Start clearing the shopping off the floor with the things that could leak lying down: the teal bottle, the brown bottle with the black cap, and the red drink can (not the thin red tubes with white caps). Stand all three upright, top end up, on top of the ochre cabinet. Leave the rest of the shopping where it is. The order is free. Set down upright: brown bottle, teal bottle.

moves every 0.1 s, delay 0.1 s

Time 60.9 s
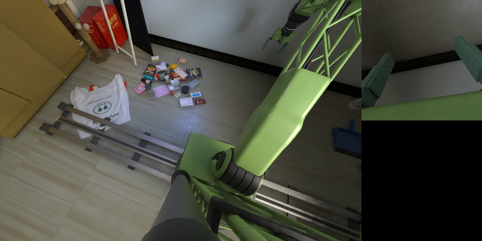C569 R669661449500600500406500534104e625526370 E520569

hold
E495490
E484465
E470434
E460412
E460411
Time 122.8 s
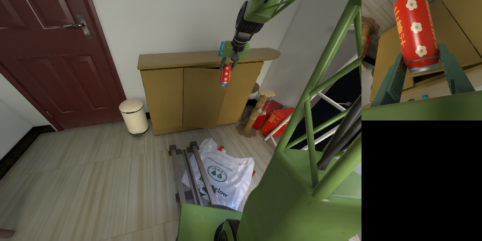C542 R564559425494591541400493502051e558467289 E508542

R503467561513499498500
R502470563512499498500
R502475565511499499500
R502479566511499499500
R501483567511499499500
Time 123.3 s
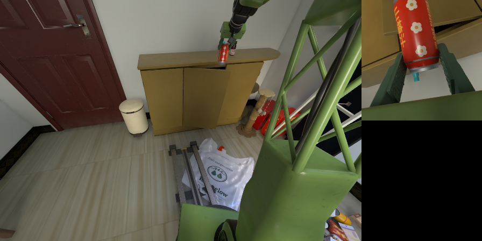C542 R565540459495580559400495498051e559473307 E508542

R500487568510499499500
R500492569509499499500
R500497569509499499500
R500502569509499499500
R499505568509500499500
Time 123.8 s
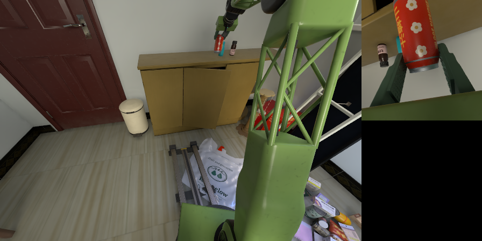C542 R565533496495569572400498496051e560485335 E508542

R499511567508500499500
R498515564507499499500
R499519557505499499500
R499521548503500500500
R499520538
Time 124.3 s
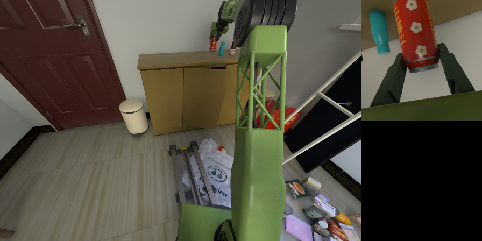C542 R564539531495560580400500494051e561507365 E508542

R499519529
R499512518
R499508511
R500503505
hold
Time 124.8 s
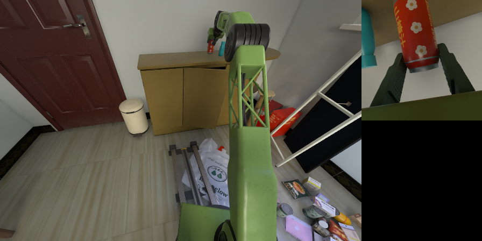C542 R563547545495559581400500494051e561522379 E508542

R500499499
hold
hold
R500501500
R500504500
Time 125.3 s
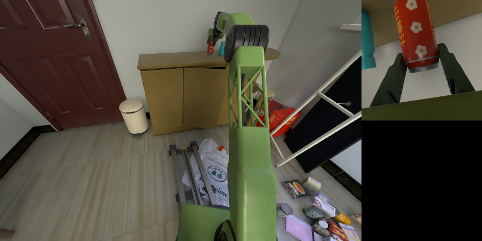C542 R563547546495559581400500494051e561522380 E508542

R500505500
R500505499
R500505499
R500505500
R500505500
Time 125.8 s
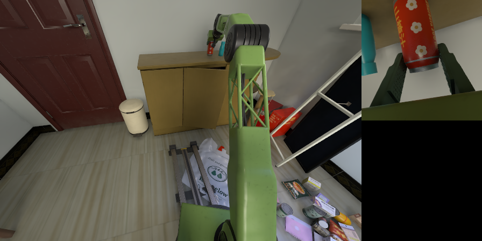C542 R563550545495559581400500494051e561522379 E508542

R500505500
R500504500
R500506500
R499500500
hold
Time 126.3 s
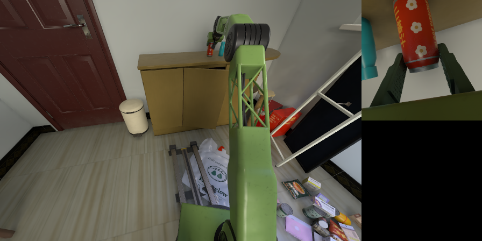C542 R563552546496558581400500494051e561521379 E508542

hold
hold
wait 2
R499500500500500500533
hold
hold
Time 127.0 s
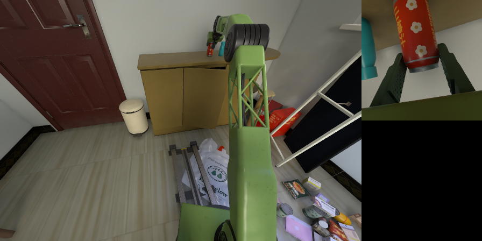C542 R563552546496559581400500495054e560521379 E508542

hold
hold
hold
R500500498
R500499493
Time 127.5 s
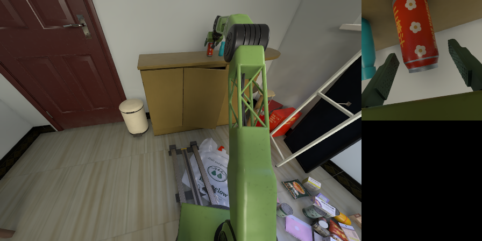C542 R563552545496559581400500495084e560521379 E508542

R501497487
R501495479
R502493471
R502488464
R502487462
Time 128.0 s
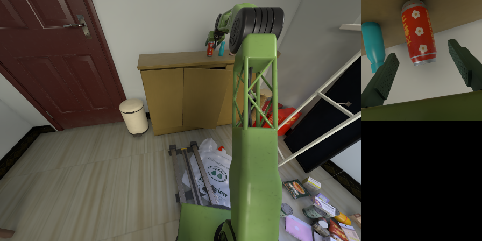C542 R564549534496558581400500495084e560511369 E508542

R502485462
R502483463
R502481464
R502482468
R502487476
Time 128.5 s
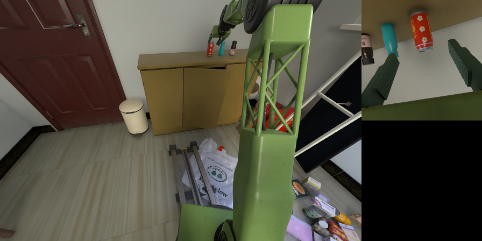C542 R565540514496558581400500495084e560494349 E508542

R501492486
R500496494
hold
hold
hold
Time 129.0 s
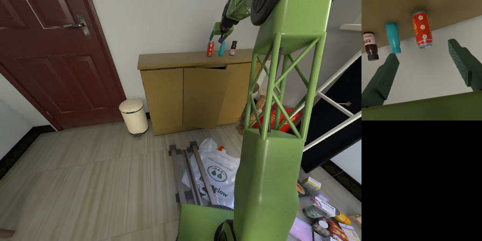C542 R565537508496559581400500495084e560489342 E508542

hold
hold
hold
hold
hold
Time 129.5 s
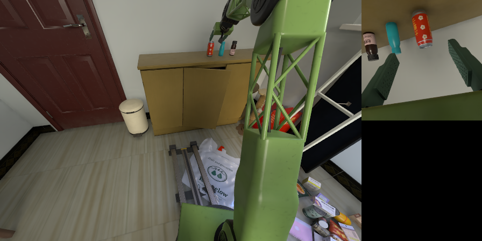C542 R565537508496559581400500495084e560490342 E508542

hold
hold
hold
hold
hold
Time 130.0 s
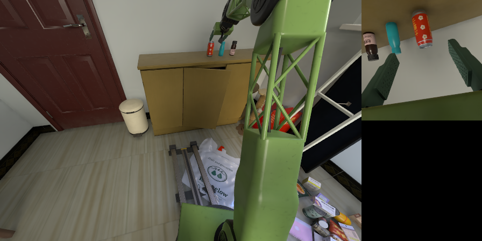C542 R565537508496559581400500495084e560490342 E508542

done
